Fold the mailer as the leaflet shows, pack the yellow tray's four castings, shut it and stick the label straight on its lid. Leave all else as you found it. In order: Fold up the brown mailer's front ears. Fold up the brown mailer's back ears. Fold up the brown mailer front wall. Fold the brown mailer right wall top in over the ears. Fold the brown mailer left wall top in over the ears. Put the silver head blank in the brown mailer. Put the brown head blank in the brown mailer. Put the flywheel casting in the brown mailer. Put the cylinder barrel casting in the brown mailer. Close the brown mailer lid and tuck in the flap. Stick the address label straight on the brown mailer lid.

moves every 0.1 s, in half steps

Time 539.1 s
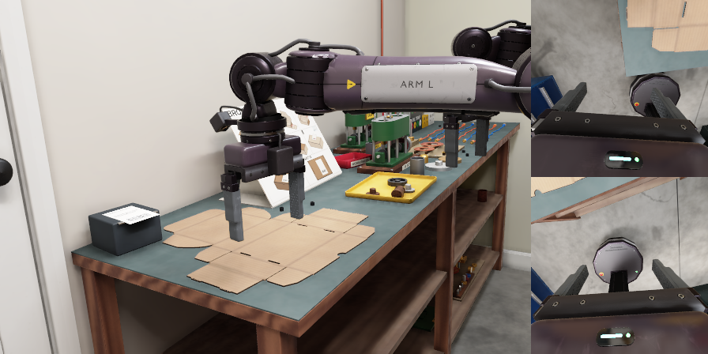C514 R597555482500600500574500567110e683513456 L499561417500600500574500568110e584511386

R503498501 L503498501
hold
L502496504
L501494511499504503500
R504500498 L500494518498506505500
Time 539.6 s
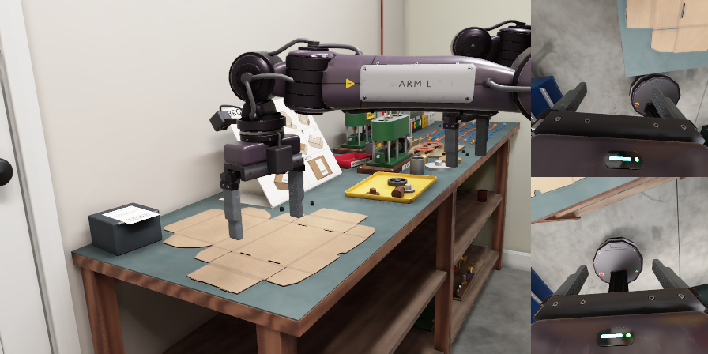C514 R597555482500600500574500567110e683513456 L498561418500600500575500567110e583511386

L500492525497506506500
L498490535497508506500
L497488542497512506500
L499486550496512509500
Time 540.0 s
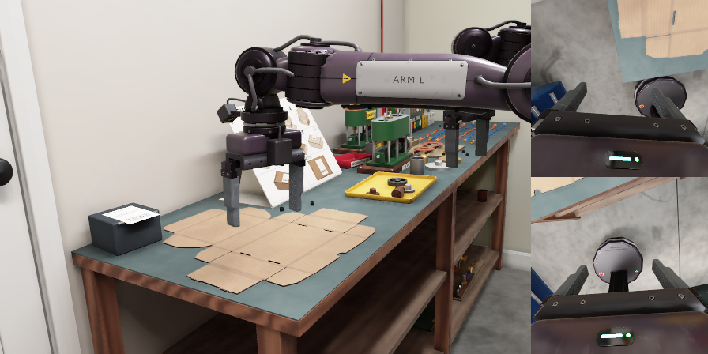C514 R597555482500600500574500567110e683513456 L498559426495600497579506561110e581511386

L501482558497512511500
R503498501 L503478566498514513500
L506474576498514513500
L509470581497514515500
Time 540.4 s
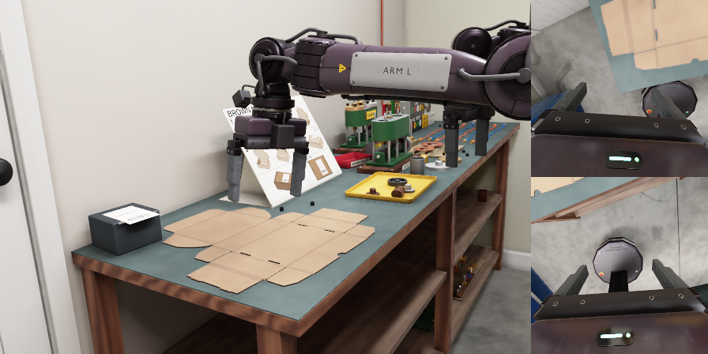C514 R597555482500600500574500567110e683513456 L498555441485599495584515553110e576509386

L514468587498514517500
L520468589498514517500
L525470586499516519500
L529472582500516521500
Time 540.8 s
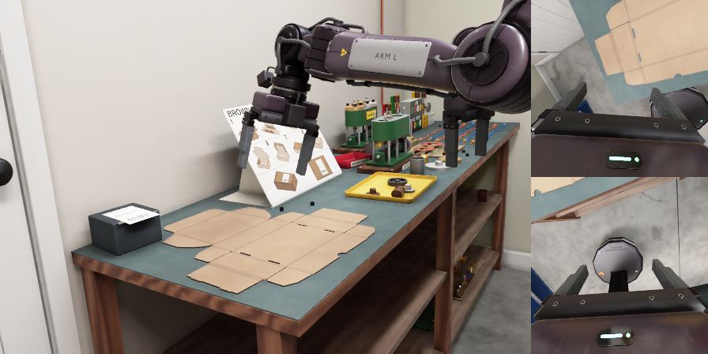C514 R597555482500600500574500567110e683513456 L501548460471596495586528542110e569506389

L537476578499516519500
L540482572497516520500
L543490561496516522500e458476515
L544498549496516522500e460474514
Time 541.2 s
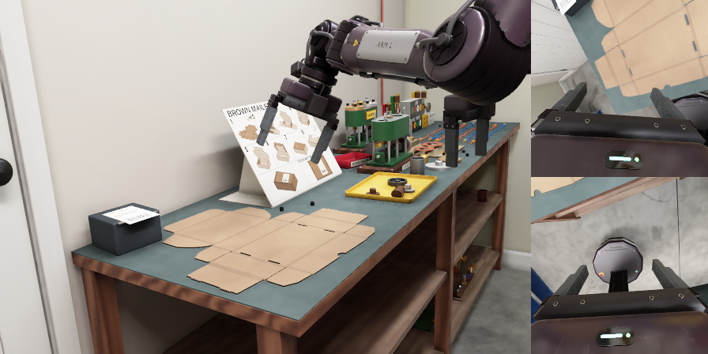C514 R597555482500600500574500567110e683513456 L509545476456590497585542531110e562502392

L547508541496516522500e460472514
L541516526495514521500e465474514
L536520513493514522500e465474511
L529522503495514521500e466472509
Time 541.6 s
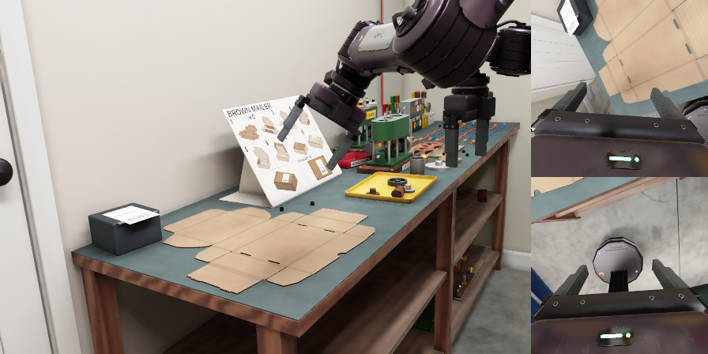C514 R597555482500600500574500567110e683513456 L518548483441580500579558520110e553496394

L517522498500514521500e463466508
L507512501505514518500e458458511
L500498509514514513500e454448511
L501488520524514503500e451440510
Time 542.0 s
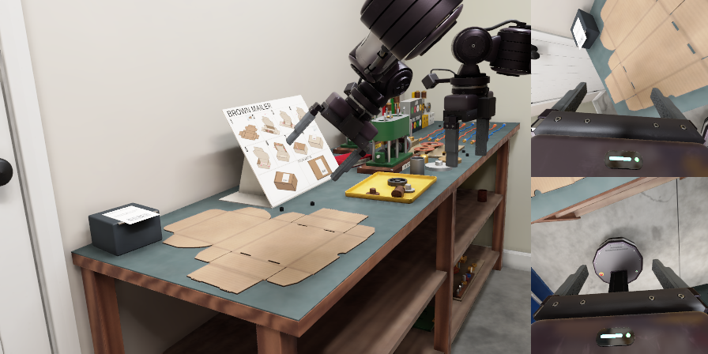C514 R597555482500600500574500567110e683513456 L520551484430571510572568514110e544487395

L516482526531512490500e454438506
L534480525534508478500e459438504
L549482515530504466500e463436503
L557486501522500461500e468440499
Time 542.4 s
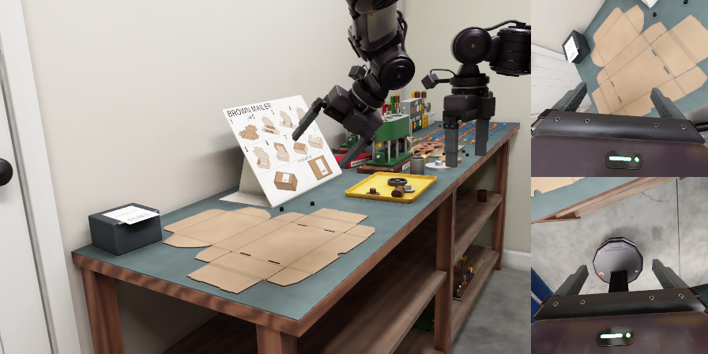C514 R597555482500600500574500567110e683513456 L526547488443575532582552524110e534472396

L560492484515496460500e473444496
L557496467508492460500e476446492
L554496453501486459500e480450492
L549498443496482462500e482450491
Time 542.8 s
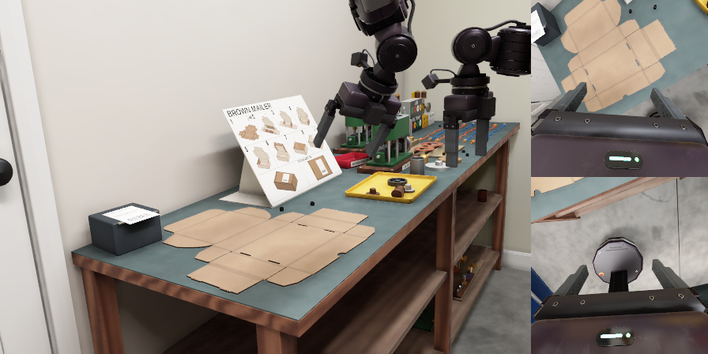C514 R597555482500600500574500567110e683513456 L538546482466587534592523532110e528460394

L544498434490482464500e485452488
L540498429488480468500e489458488
L537496429485476472500e490460489
L532494429482476475500e493466490
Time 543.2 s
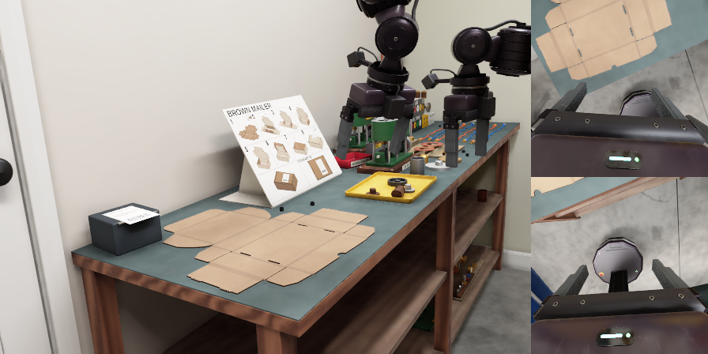C514 R597555482500600500574500567110e683513456 L546546466484596522589504546110e525450390

L528492433483478480500e493466490
L525492437484478483500e494470489
L522492443485480485500e497476490
L520492451486484487500e499482494
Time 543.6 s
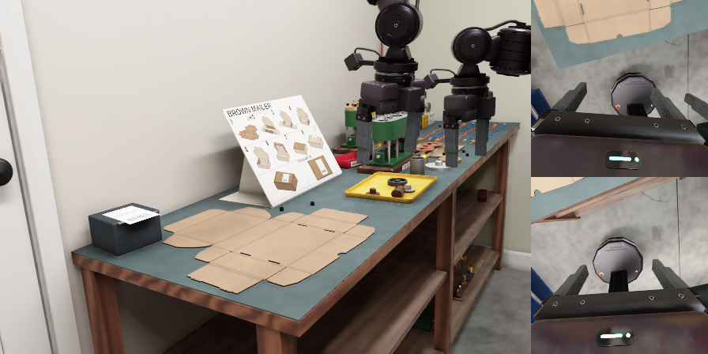C514 R597555482500600500574500567110e683513456 L551545452495599508580499560110e524444387

L517492459488486490500e500488496
L513492468490488494500e499488498
L509494479494492497500
L506498490496496497500
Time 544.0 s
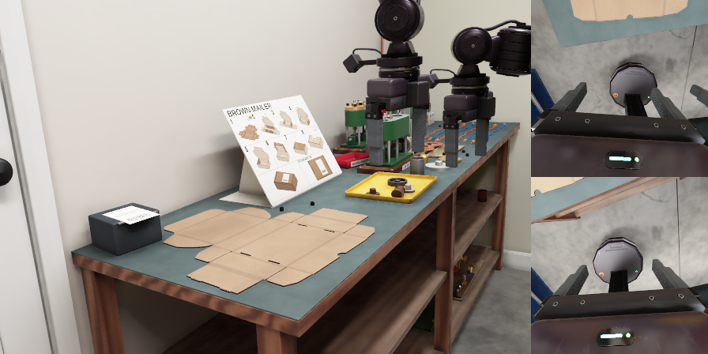C514 R597555482500600500574500567110e683513456 L554543444500600501574500567110e523441385

L504498495
hold
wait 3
L504498500
L505498502
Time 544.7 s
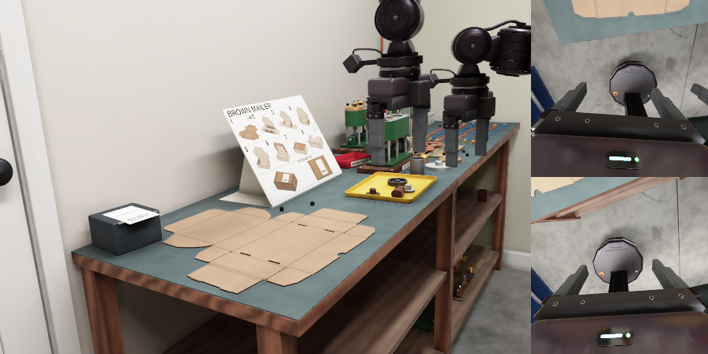C514 R597555482500600500574500567110e683513456 L554543444500600500574500568110e523441385

hold
L504498500
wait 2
R502498499
R495496503504500503500
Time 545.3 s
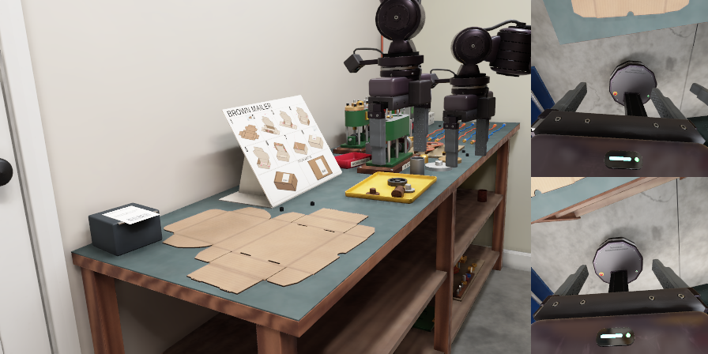C514 R597555482500600500574500567110e683513456 L554543444500600500574500568110e524441385

R481490508508498507500
R469482514511496512500
R457474516515494515500
R443466516519494519500
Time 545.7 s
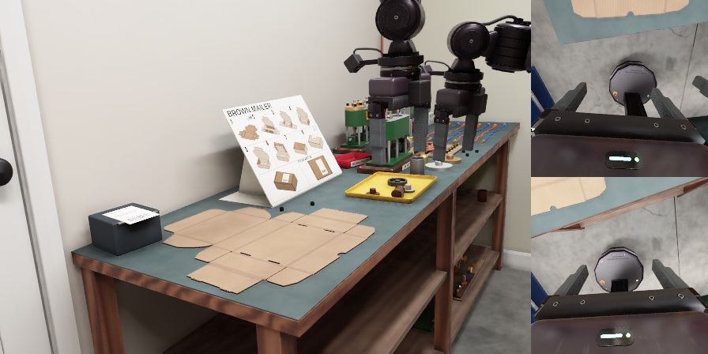C514 R590551485492599509572500569110e682513462 L554543444500600500574500568110e524441385

R436458516522492525500
R428450513522490529500
R422446507523486531500
R423444500521484532500
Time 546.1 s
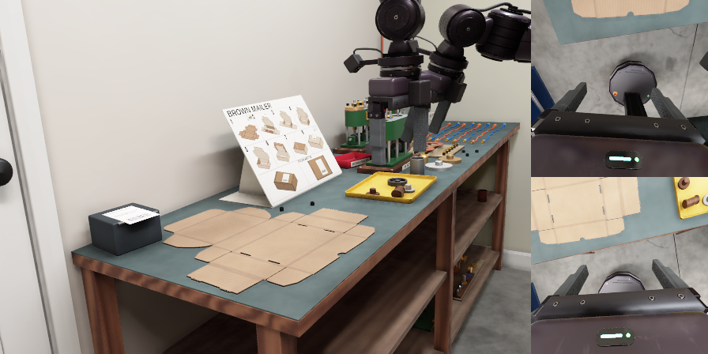C514 R573541488471593524566501575110e678511475 L554543444500600500574500568110e524441385

R426444492519482533500e474474570
R432448482518478534500e475466581
R446458474511476530500e479460581
R459468470507474526500e480454578
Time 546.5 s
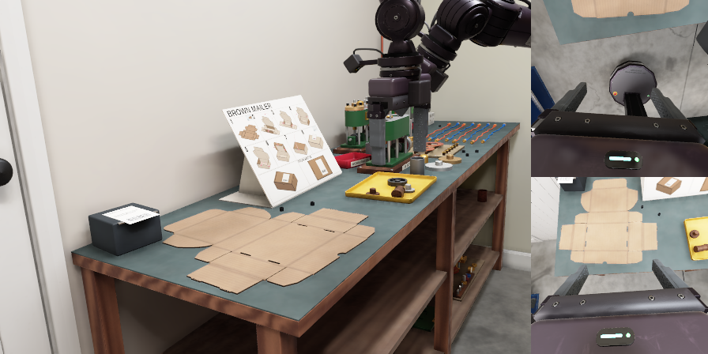C514 R557530484446579529553505585110e672503493 L554543444500600500574500568110e524441385

R475482470504472520500e483446579
R494498476502474512500e488440576
R513514486497476504500e491432573
R531528499493480495500e495426568
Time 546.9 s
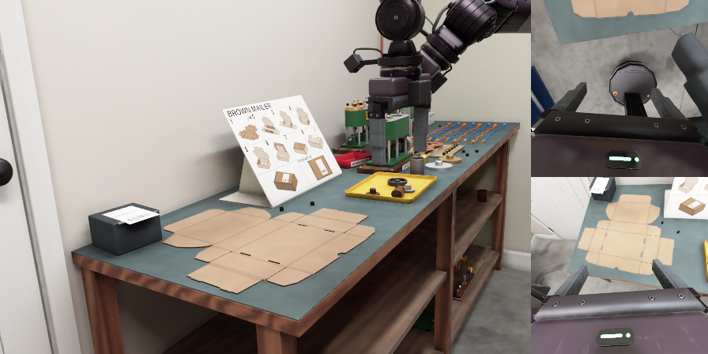C514 R555529479433572519534508594110e670489510 L554543444500600500574500568110e524441385

R551540516493486486500e501422563
R567544533492492480500e505420556
R581544546489498474500e510420549
R592540554487506471500e513420543
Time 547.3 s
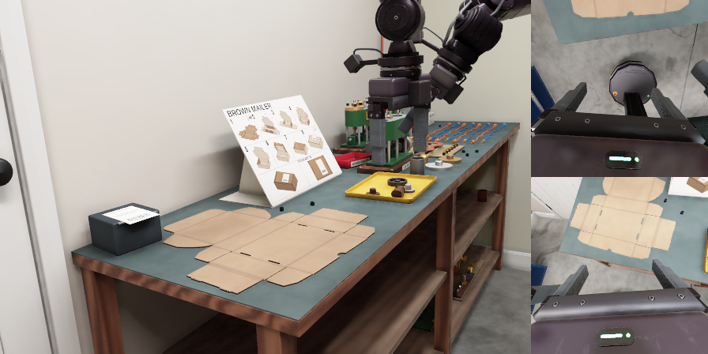C514 R568539486443582509529510595110e672472523 L554543444500600500574500568110e523441385

R600532556487512466500e514424535
R606524555487518466500e517430527
R608516551487524466500e518434522
R609510544487526466500e517440516
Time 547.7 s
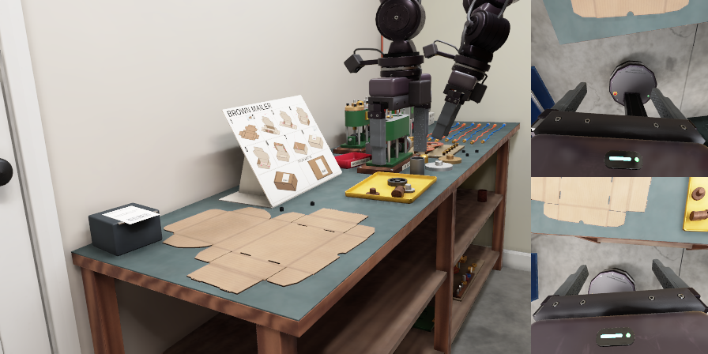C514 R591545498466594506545511589110e677456530 L554543444500600500574500568110e523441385

R605502535488528468500e515446510
R595496529490528472500e515452508
R585492523491526475500e513464502
R574492515494524476500e512470505
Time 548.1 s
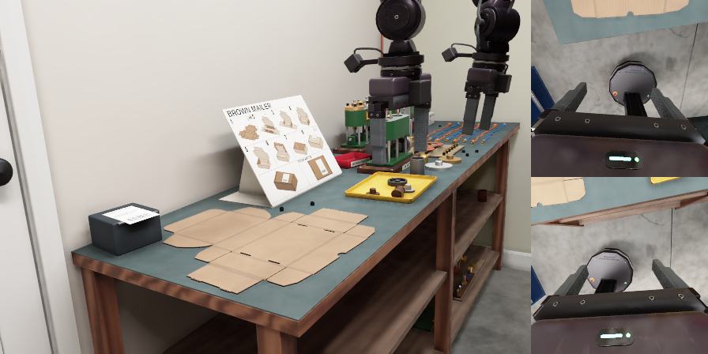C514 R612545505488599502564506576110e682445532 L554543444500600500574500568110e523441385

R559492509495520482500e507478501
R544492506497514486500e503484501
R529494503497510490500e498486501
R512496501e498492501
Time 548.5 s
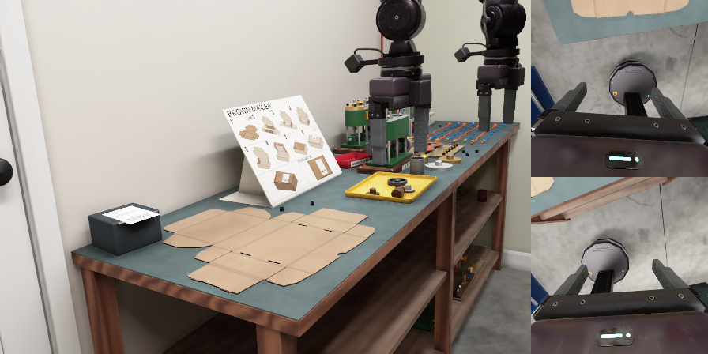C514 R623543507500600500573501568110e684441532 L554543444500600500574500568110e524441385

Re496498500
R502500499
hold
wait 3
R503498496
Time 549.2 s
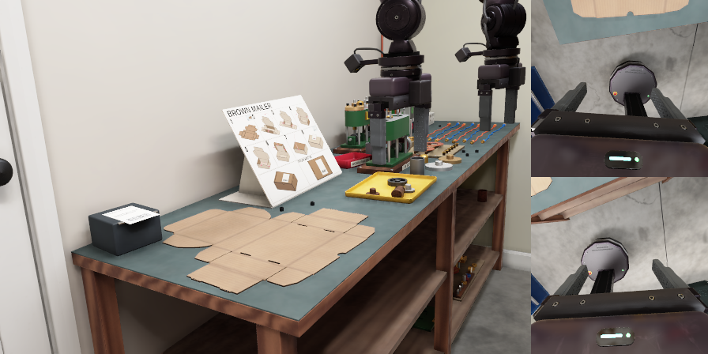C514 R623543507500600499574500568110e684440532 L554543444500600500574500568110e524441385

hold
hold
hold
B502501501
B508504503
